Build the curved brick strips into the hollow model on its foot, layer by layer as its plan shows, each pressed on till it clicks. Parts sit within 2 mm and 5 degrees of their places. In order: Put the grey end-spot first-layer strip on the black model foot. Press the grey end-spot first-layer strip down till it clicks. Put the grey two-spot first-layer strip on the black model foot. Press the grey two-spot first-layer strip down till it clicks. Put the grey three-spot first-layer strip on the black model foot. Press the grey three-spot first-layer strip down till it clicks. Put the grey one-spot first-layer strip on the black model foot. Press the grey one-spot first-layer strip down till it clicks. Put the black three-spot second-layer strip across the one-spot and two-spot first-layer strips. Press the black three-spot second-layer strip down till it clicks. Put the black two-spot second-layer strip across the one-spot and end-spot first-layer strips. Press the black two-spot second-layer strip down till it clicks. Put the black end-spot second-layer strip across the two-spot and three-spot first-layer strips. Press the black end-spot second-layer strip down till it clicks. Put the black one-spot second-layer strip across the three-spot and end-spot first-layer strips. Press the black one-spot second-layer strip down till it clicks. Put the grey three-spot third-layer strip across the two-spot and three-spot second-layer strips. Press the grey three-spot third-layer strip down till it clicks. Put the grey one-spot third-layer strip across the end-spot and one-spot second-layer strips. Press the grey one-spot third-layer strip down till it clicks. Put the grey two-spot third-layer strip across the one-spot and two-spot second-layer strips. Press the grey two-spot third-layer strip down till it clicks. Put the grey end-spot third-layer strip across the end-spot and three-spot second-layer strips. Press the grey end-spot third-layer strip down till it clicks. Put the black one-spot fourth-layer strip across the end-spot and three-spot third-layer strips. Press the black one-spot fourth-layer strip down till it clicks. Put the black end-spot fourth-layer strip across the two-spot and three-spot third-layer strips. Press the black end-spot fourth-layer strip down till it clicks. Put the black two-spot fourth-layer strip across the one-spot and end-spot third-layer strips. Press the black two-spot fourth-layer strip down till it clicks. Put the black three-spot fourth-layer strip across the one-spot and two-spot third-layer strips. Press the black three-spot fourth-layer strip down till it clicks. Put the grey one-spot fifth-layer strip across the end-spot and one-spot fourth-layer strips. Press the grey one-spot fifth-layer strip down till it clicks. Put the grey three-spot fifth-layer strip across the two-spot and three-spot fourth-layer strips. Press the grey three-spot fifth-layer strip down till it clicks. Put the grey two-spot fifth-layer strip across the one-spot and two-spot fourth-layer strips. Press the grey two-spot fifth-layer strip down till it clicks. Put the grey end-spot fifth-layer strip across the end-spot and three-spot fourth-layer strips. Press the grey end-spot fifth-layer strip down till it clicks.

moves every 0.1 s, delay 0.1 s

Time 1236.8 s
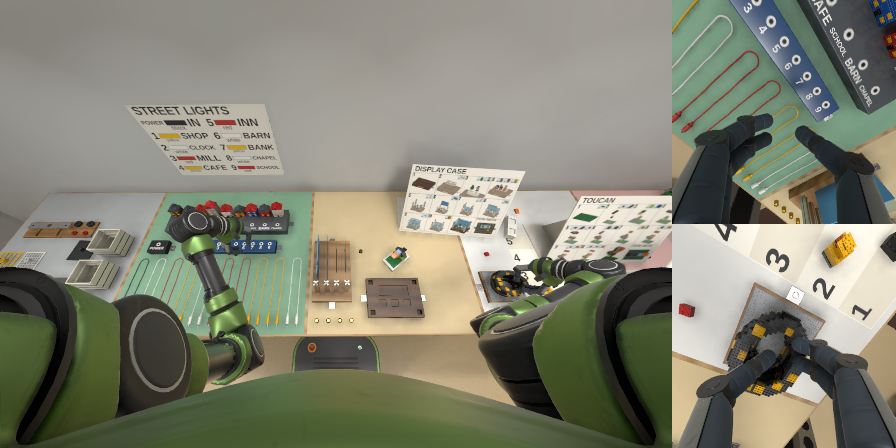C559 R665701306502600496554496416018t500482645i512518648m488518648e594646261 L412685337500600500567500574024t500521646i512480647m488480647e438657251 E500559

hold
hold
hold
hold
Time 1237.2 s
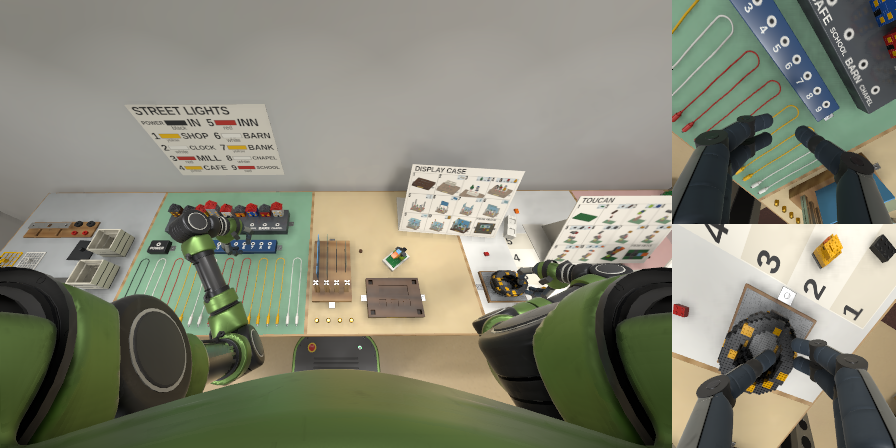C559 R667701304502600497554496416017t500482645i512516647m488517647e595645260 L412685337500600500567500574024t500521646i512480647m488480647e438657251 E500559

R496499504
R494499507
R493500509
R494501507
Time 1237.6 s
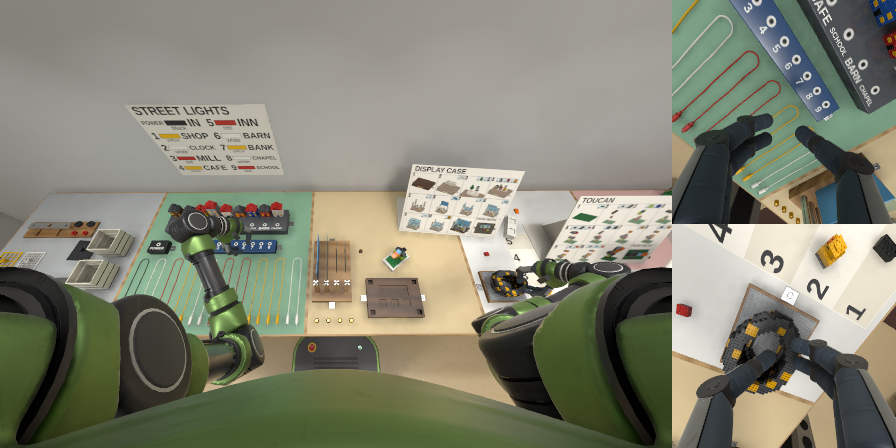C559 R666701305502600496554496416017t500482645i512516647m488517647e594645260 L412685337500600500567500574024t500521646i512480647m488480647e438657251 E500559

R496503504
R498506501
R499510500
R499513499
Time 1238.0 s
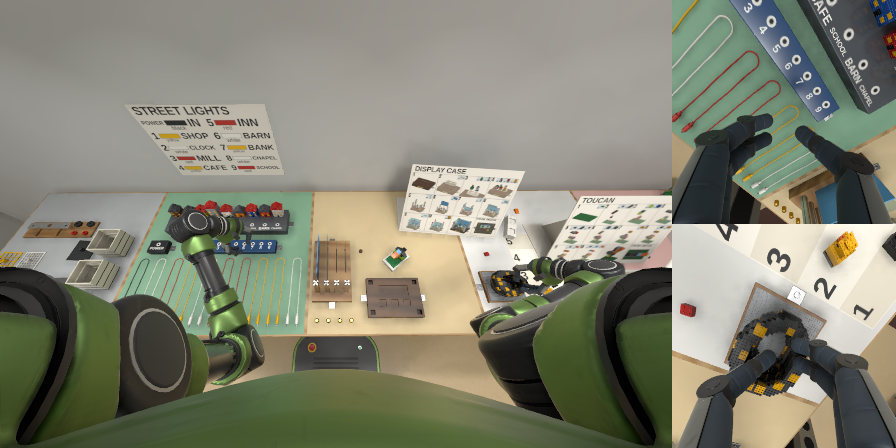C559 R665702307502600496554496416017t500482645i512516646m488517647e594646261 L412685337500600500567500574024t500521646i512480647m488480647e438657251 E500559

R499515499
R499518500
Ri500502502
R498516500
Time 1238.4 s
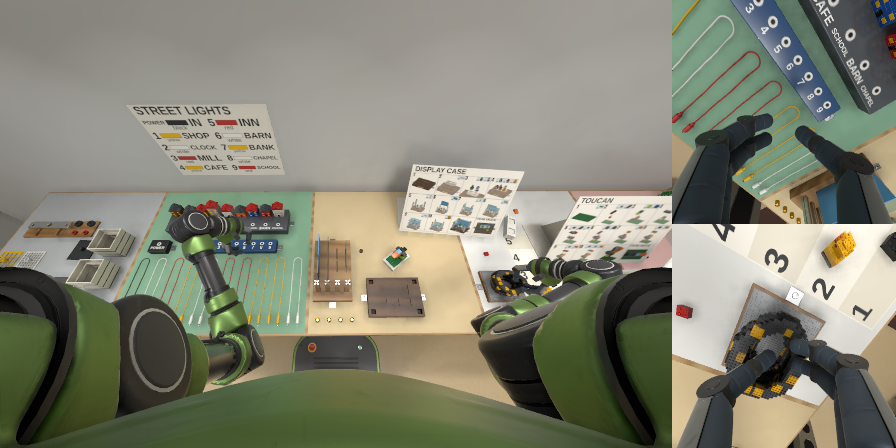C559 R667703308503600496554495416015t500482645i512515645m488515644e596645262 L413686338501600500567500574024t500521646i512480647m488480647e439657252 E500559

R498509501i500504503m500502503
R498503500m500503503
R499498500i500504504m500503504
R500495498i500504503
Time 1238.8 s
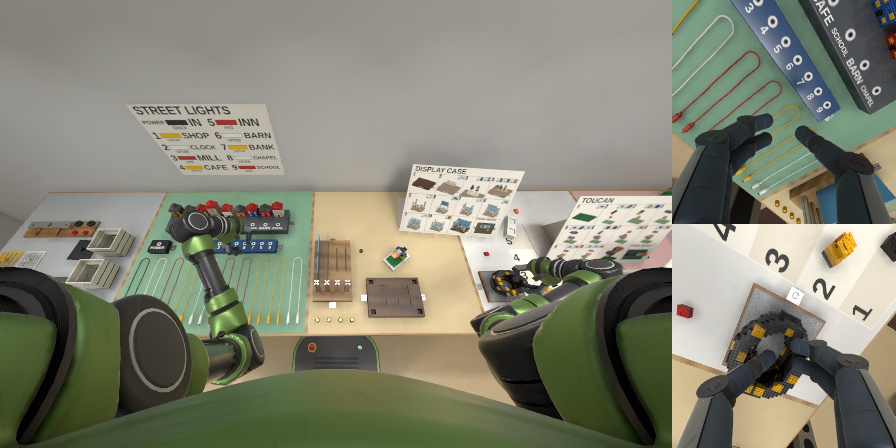C559 R666702307503600496554495416017t500482645i512516646m488516646e595645262 L413685337500600500567500574024t500521646i512480647m488480647e439657252 E500559

R503494493
R506495488
R505495488i500501500
R503497492i500498499m500499499
